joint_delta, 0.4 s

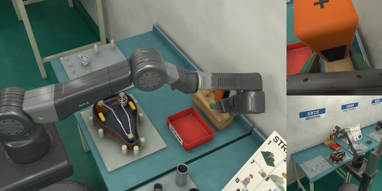R joints 19 81 18 43 91 -104, 785 -135 103, 9 69 -72, 99 -14 0, 66. Torso joints 528. Base. Camera 145 -737 1002, 31 63 -72, 89 -45 -1

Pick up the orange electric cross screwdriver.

R501488529499490488499 B500500500
